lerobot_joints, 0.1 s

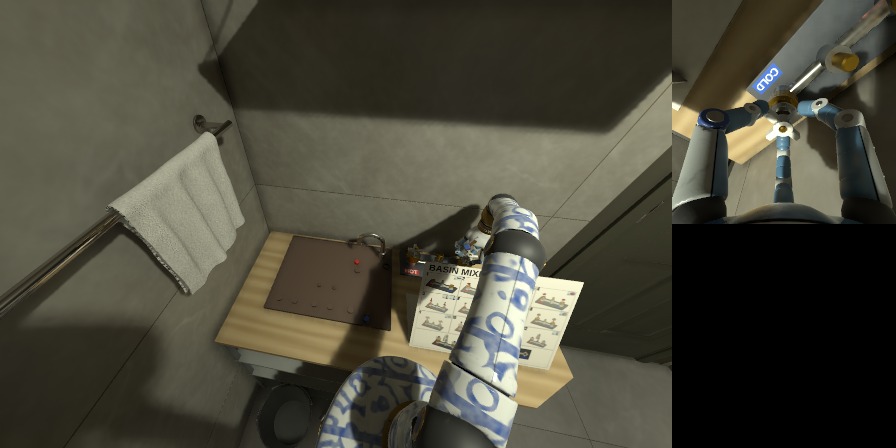R joints 23 66 3 48 -2 66 -37, 645 -234 115, -1 1 -100, 96 27 0, 40, tips 0 -28 146, 23 13 147, -26 14 147. Torso joints 526. Base. Camera 20 165 833, 70 13 -71, 18 -98 0
{"j1.pos": 22.9, "j2.pos": 66.4, "j3.pos": 2.5, "j4.pos": 48.1, "j5.pos": -2.1, "j6.pos": 66.1, "j7.pos": -36.7, "grip.pos": 28, "thumb_x.pos": 0.0, "thumb_y.pos": -27.9, "thumb_z.pos": 146.3, "index_x.pos": 23.1, "index_y.pos": 13.3, "index_z.pos": 146.5, "middle_x.pos": -25.6, "middle_y.pos": 13.8, "middle_z.pos": 146.7, "t1.pos": 525.6, "forward.pos": 0.0, "left.pos": 0.0, "turn_left.pos": 0.0}

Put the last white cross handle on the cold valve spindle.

{"j1.pos": 22.9, "j2.pos": 67.1, "j3.pos": 2.5, "j4.pos": 48.1, "j5.pos": -2.1, "j6.pos": 65.4, "j7.pos": -36.7, "grip.pos": 18, "thumb_x.pos": 0.0, "thumb_y.pos": -19.5, "thumb_z.pos": 143.8, "index_x.pos": 12.9, "index_y.pos": 6.6, "index_z.pos": 142.5, "middle_x.pos": -13.2, "middle_y.pos": 6.3, "middle_z.pos": 141.8, "t1.pos": 525.6, "forward.pos": 0.0, "left.pos": 0.0, "turn_left.pos": 0.0}
